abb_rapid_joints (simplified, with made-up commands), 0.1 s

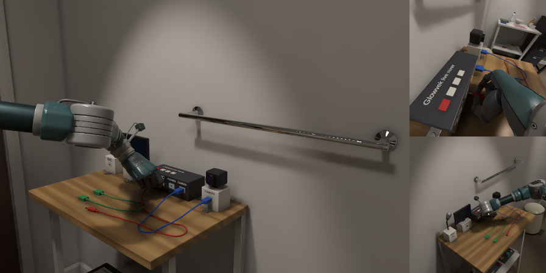R joints 77 43 -97 85 -137 96 -20, 624 -311 27, 43 -10 -90, -23 -97 0, 1, tips 18 34 107, 20 55 108, 6 45 63, -10 42 56, -22 42 51. Torso joints 613. Base. Camera -181 -1005 441, 83 52 -22, 53 -85 1
MoveAbsJ [76.9,42.8,-96.9,84.9,-137.4,95.8,-19.7], v10, fine, tool0;
g_MoveTo 1.1;
Set_thumb [17.9,34.3,106.5];
Set_index [19.6,55.4,108.0];
Set_middle [6.4,45.3,62.6];
Set_ring [-10.3,42.2,56.1];
Set_little [-21.9,41.8,50.6];
Set_torso [612.9];
Set_base [0.0,0.0,0.0];

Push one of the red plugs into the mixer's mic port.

MoveAbsJ [76.9,42.4,-96.9,83.9,-137.4,95.3,-20.2], v40, fine, tool0;
g_MoveTo 0.0;
Set_thumb [18.4,44.4,101.0];
Set_index [20.7,45.7,102.4];
Set_middle [6.5,44.6,63.2];
Set_ring [-10.5,42.4,55.9];
Set_little [-21.5,41.8,50.6];
